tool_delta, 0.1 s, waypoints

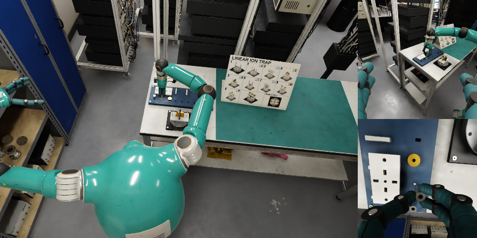R -41 1181 979, 0 100 0, 4 0 -100, 3, tips 0 -9 144, 12 11 146, -12 10 146. L -563 822 667, 71 34 61, 66 -2 -75, 126, tips 0 75 145, 12 -74 147, -12 -74 147. Base. Camera 1272, 4 83 56, 100 -5 0

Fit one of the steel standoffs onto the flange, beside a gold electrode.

R532571445500500529497t500508496i500494498m500493498 L500500500501500500500 B500500500
